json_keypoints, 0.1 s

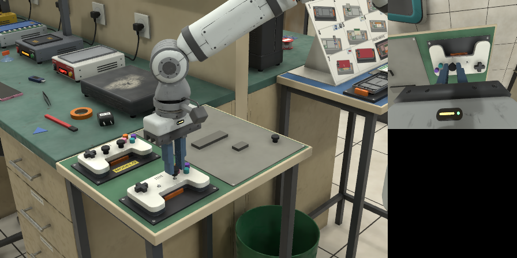R 376 574 60, 0 0 -100, -20 98 0, 18. Camera -395 972 569, 78 -45 -44, -51 -86 -3
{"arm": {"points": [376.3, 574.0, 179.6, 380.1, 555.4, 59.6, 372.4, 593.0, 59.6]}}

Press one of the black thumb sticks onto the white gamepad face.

{"arm": {"points": [377.1, 573.4, 176.4, 380.0, 558.9, 56.4, 374.0, 588.2, 56.4]}}
